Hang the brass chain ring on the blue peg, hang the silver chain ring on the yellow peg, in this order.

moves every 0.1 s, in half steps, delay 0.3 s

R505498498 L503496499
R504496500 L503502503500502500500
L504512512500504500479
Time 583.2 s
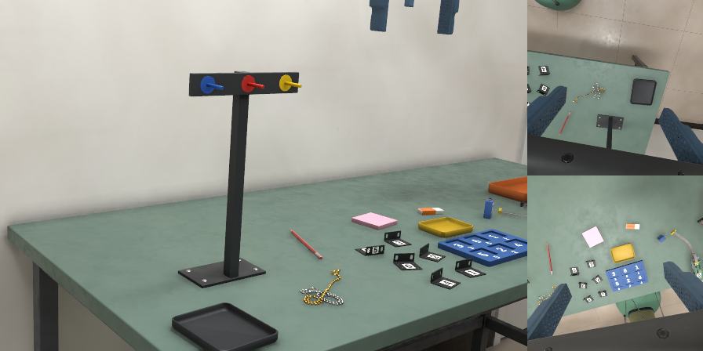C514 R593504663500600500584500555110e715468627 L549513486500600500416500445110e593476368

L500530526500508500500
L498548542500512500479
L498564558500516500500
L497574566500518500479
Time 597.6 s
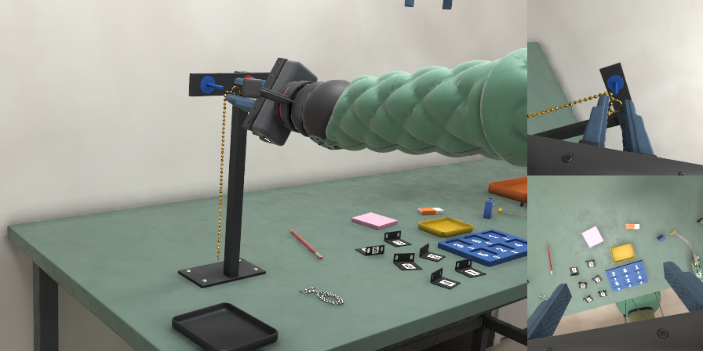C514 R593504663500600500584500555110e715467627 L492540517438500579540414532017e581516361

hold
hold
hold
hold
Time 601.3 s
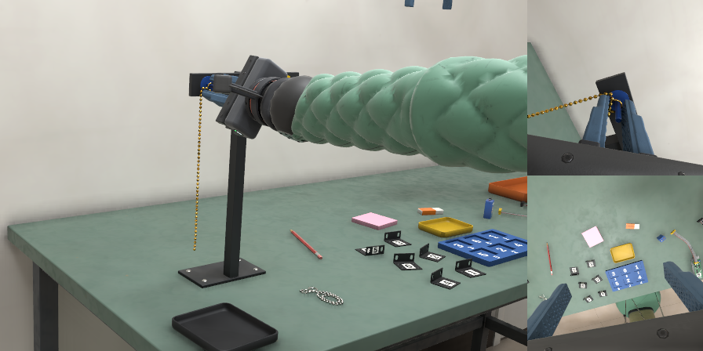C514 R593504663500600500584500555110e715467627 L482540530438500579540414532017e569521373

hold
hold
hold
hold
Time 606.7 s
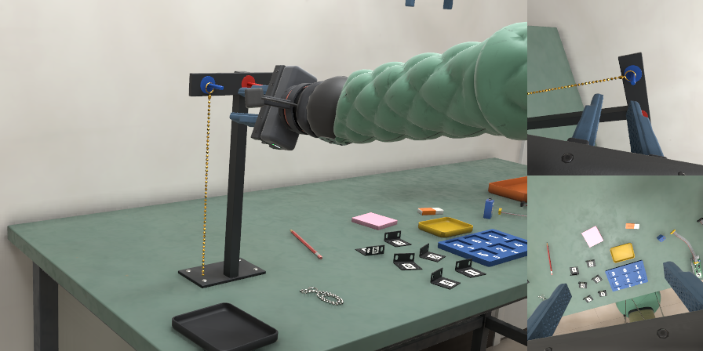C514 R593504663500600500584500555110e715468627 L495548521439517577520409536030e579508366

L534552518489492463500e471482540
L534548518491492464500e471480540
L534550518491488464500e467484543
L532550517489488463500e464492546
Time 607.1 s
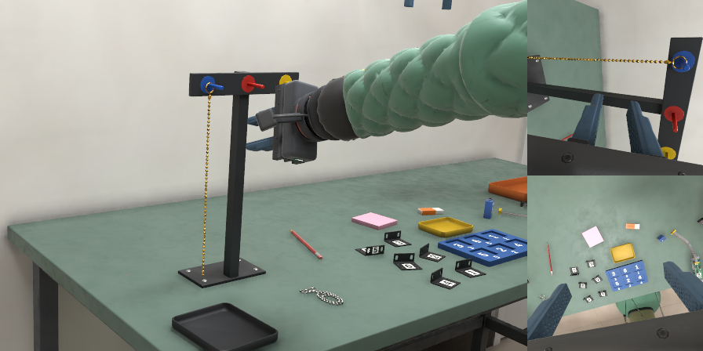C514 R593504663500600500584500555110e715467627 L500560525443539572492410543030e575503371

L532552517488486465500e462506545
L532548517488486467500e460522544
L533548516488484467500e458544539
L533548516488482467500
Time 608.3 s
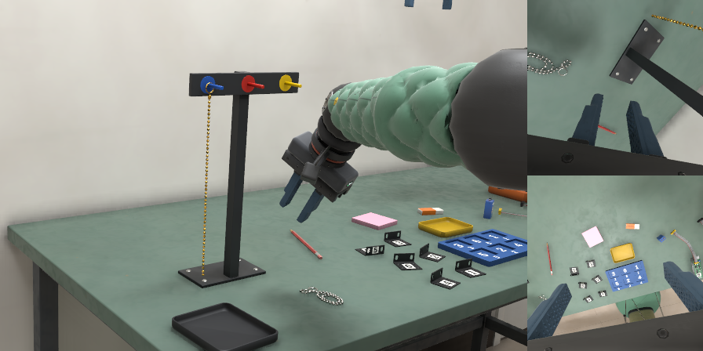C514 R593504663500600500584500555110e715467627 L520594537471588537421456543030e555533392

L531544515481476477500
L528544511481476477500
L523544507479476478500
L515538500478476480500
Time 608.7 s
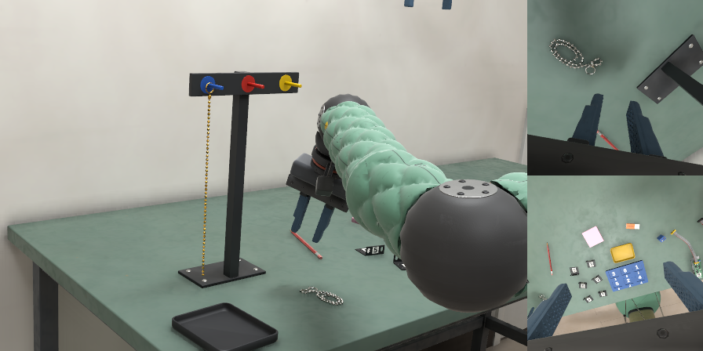C514 R593504663500600500584500555110e715467627 L526605541484596521408477532030e551561404

L510532497481478483500
L506520496485482489500
L506514496490488492500
L503502497495496496500
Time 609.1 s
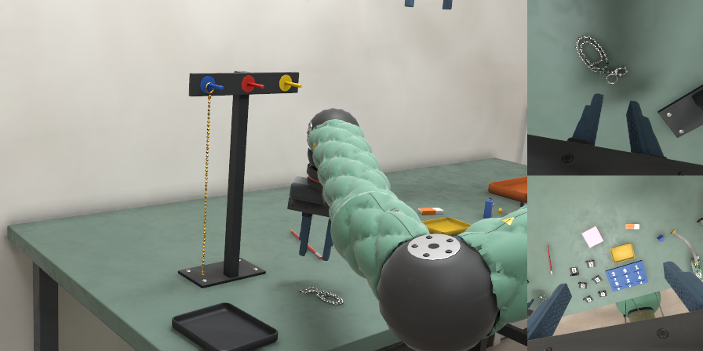C514 R593504663500600500584500555110e715467627 L529614541497600505402496517030e550574415

hold
hold
hold
hold
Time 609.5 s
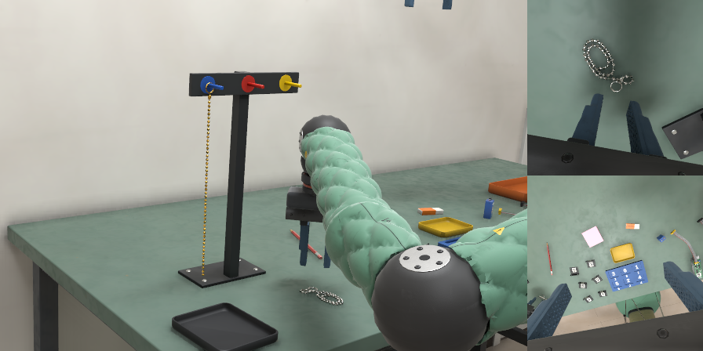C514 R593504663500600500584500555110e715467627 L530616541500600500401500513030e550577417

hold
L501498498
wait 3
L503502499
L503508499500498500500
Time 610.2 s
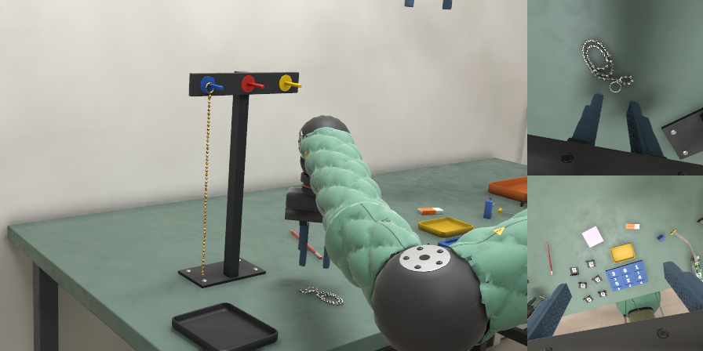C514 R593504663500600500584500555110e715467627 L529616541500600500401500513030e550577417

L503518499
L504524500
L504528500
L503526499
L503522499501498503500
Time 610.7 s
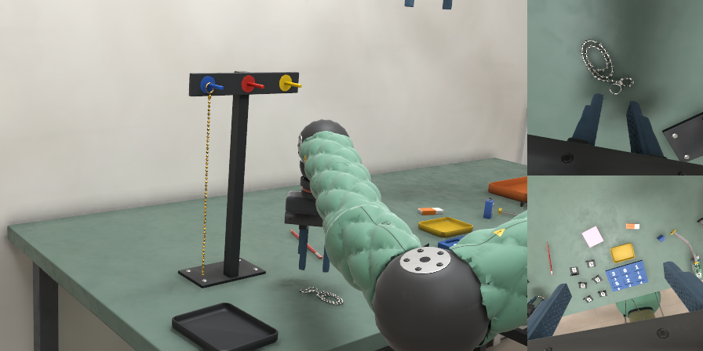C514 R593504663500600500584500555110e715467627 L529620541501600500401501512030e550578417

L503516499
L503508499500500500500
L503504499
hold
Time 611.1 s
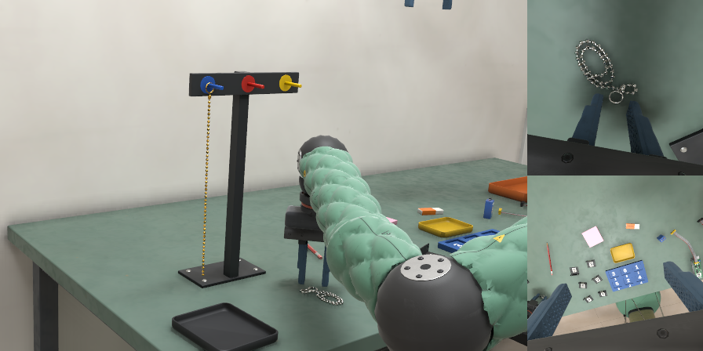C514 R593504663500600500584500555110e715467627 L530626541500600500401500511030e551579416

hold
L503498499500500500497
hold
L503498499500500500497
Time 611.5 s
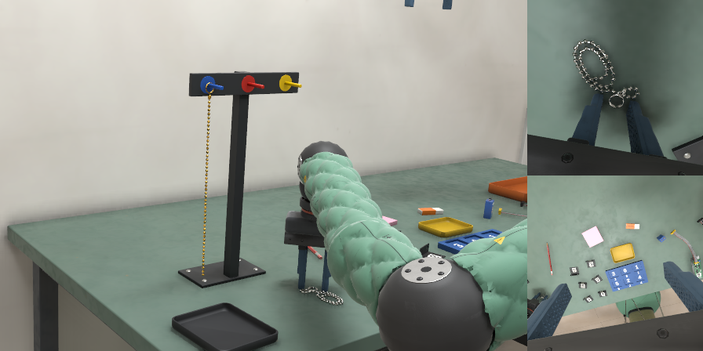C514 R593504663500600500584500555110e715467627 L530627541500600500401500511030e551580416

hold
L503498499500500500497
hold
L503498499500500500497
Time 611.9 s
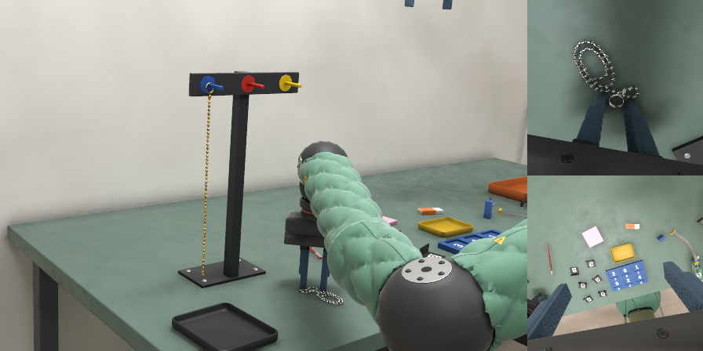C514 R593504663500600500584500555110e715467627 L530627541500600500401500511024e551580416

hold
L503498499500500500497
hold
L503496499500500500497
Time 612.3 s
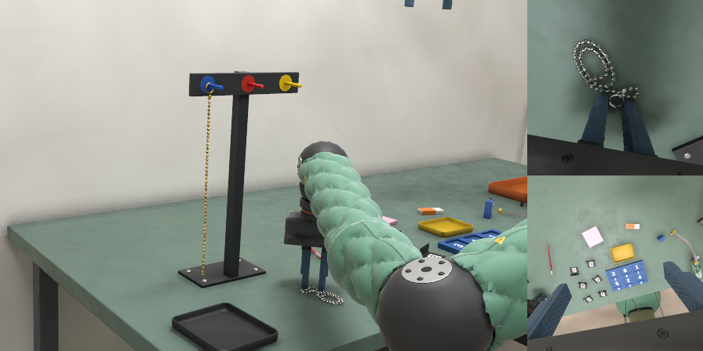C514 R593504663500600500584500555110e715467627 L530627541500600500401500511017e551580416

L503488499
L503478499501500503500
L503460497507498505500
L503440497511494509500
L503420497516488513500
L503404499524484516500
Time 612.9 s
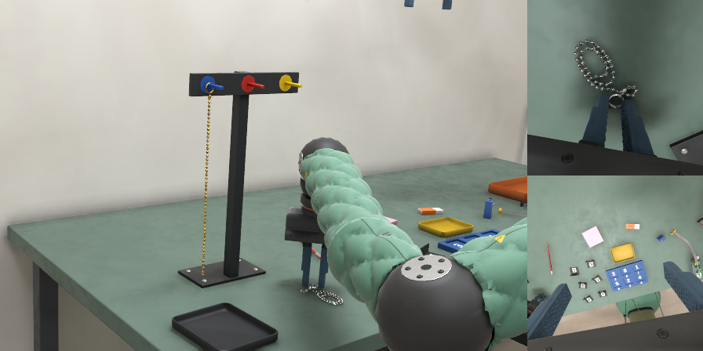C514 R593504663500600500584500555110e715467627 L530623541498600502401498511017e551577415

L503398499528484516500
L503392499528484516500
L503392497528484516500
L503390497530484517500
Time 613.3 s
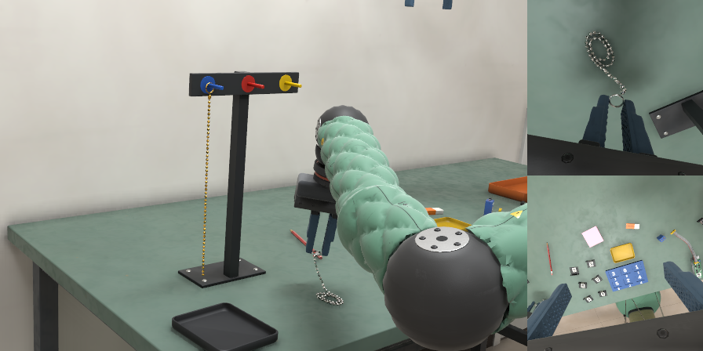C514 R593504663500600500584500555110e715467627 L530604541486598517401486499017e551565406

L503386499531484515500
L503386499531486513500
L501388498533486514500e524372458
L500388500533486514500e529384466
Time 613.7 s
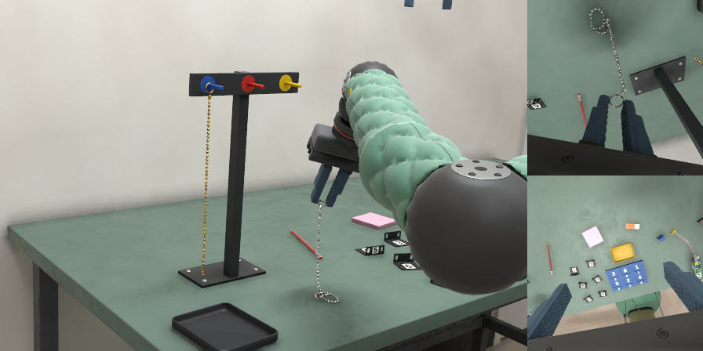C514 R593504663500600500584500555110e715467627 L530581541472590535404477483017e553544396

L500392500534488512500e530414474
L497400501532488511500e527440476
L495412502535488510500e523464475
L493432501535490510500e520480478
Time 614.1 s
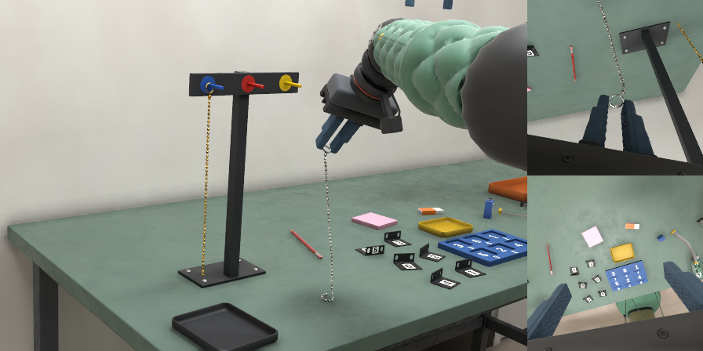C514 R594504663500600500584500555110e715468627 L530558541459576551409473467017e560515387

L494450500535490510500e515496480
L494468500535490510500
L491480501537492511500
L492488499536492508500
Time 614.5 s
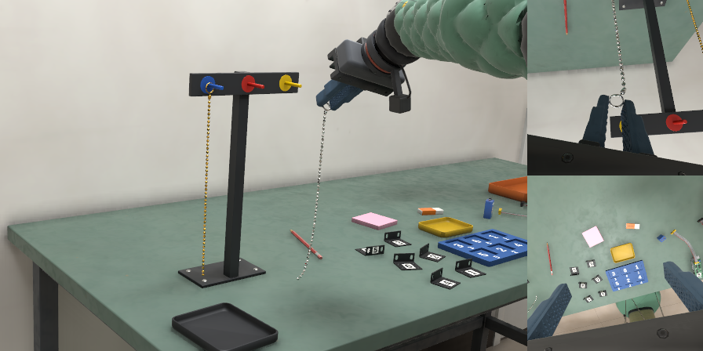C514 R593504663500600500584500555110e715467627 L528544541449558564415477453017e567506380

L492488499536492508500
L492488499537494509500
L494488500537496509500
L494488500536496508500
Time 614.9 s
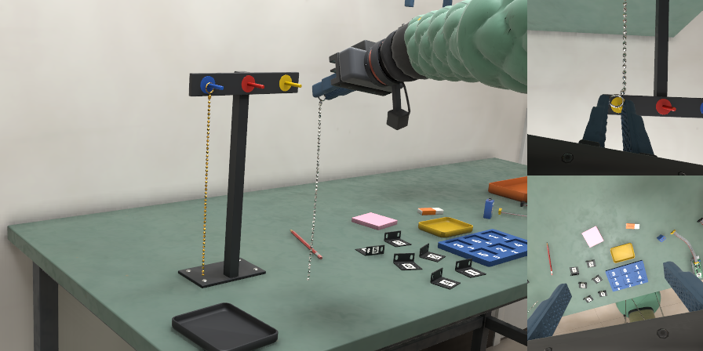C514 R593504663500600500584500555110e715467627 L525541541442536573419486443017e569509376

L496488500534496507500
L497490501532498507500
L500490500526500504500
L502492501516500504500
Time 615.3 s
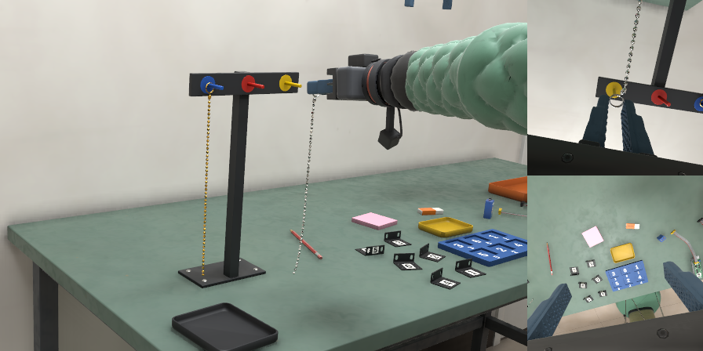C514 R593504663500600500584500555110e715467627 L523539541438513578422497438017e569517374

L503494499507500503500
L503496499504500502500
hold
hold
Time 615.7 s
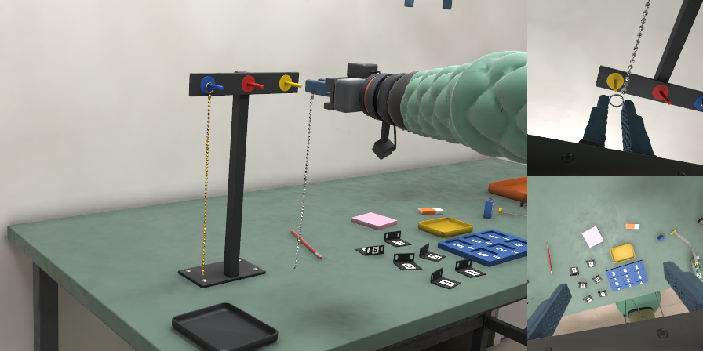C514 R593504663500600500584500555110e715467627 L523538542438501579421503438017e569520374

hold
hold
hold
hold
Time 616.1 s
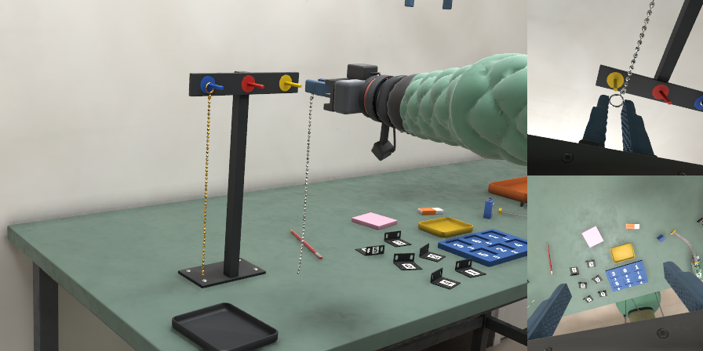C514 R593504663500600500584500555110e715467627 L523538542438500579421503438017e569520374

hold
hold
hold
hold
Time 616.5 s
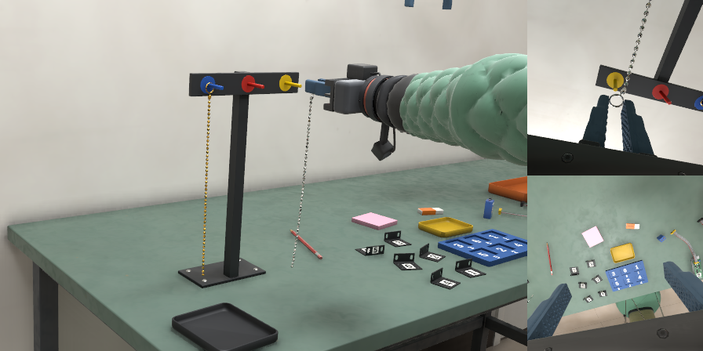C514 R593504663500600500584500555110e715467627 L523538542438500579421503438017e569520374

hold
hold
hold
hold
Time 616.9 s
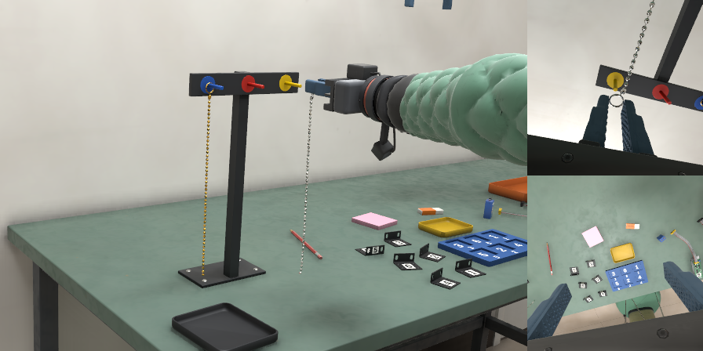C514 R593504663500600500584500555110e715467627 L523538542438500579421503438017e569520374

hold
hold
hold
hold
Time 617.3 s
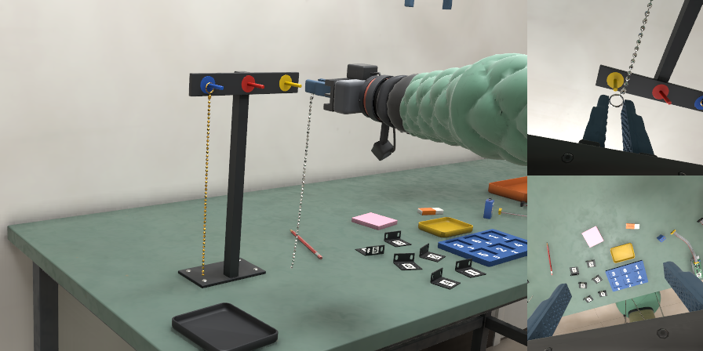C514 R593504663500600500584500555110e715467627 L523538542438500579422503438017e569520374

hold
hold
hold
hold
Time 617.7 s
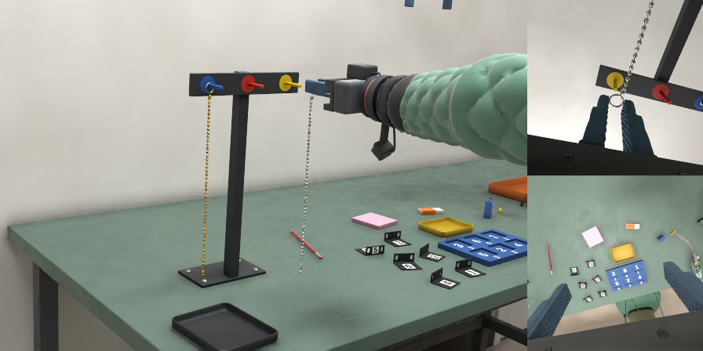C514 R593504663500600500584500555110e715467627 L523538542438500579422503438017e569520374

hold
hold
hold
hold
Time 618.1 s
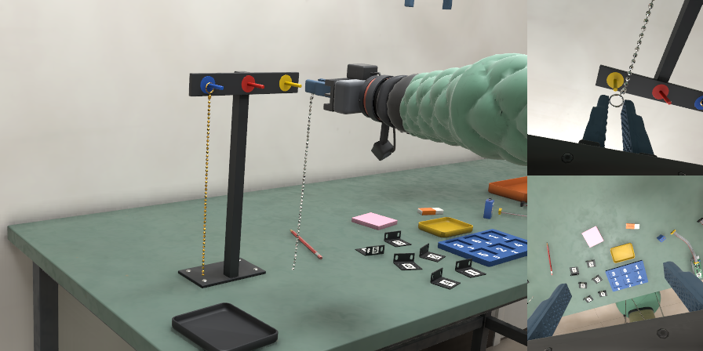C514 R593504663500600500584500555110e715467627 L523538542438500579422503438017e569520374

hold
hold
hold
hold
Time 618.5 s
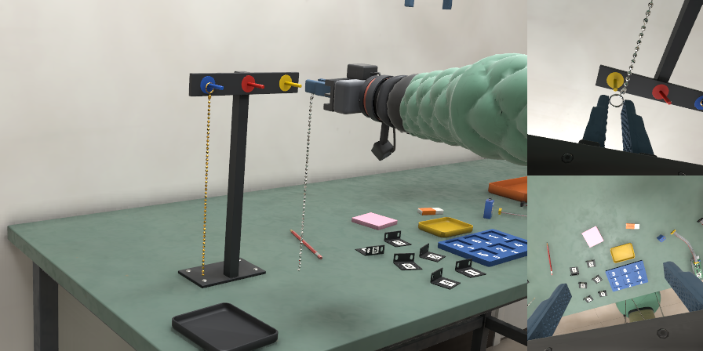C514 R593504663500600500584500555110e715467627 L523538542438500579422503438017e569520374

hold
hold
hold
L501494503
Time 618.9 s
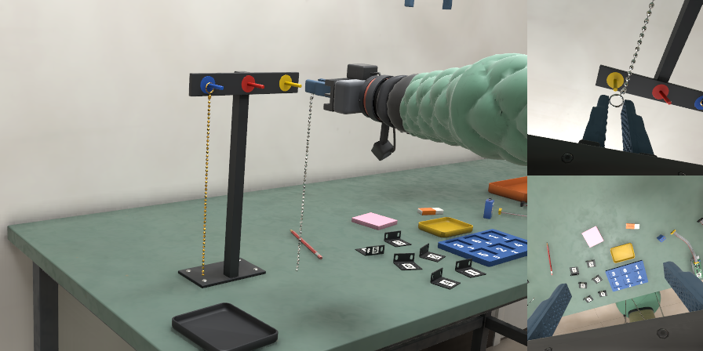C514 R593504663500600500584500555110e715467627 L523538542438500579422503438017e569520374

L496494509
L491496518
L486496523
L482496527
L480496527
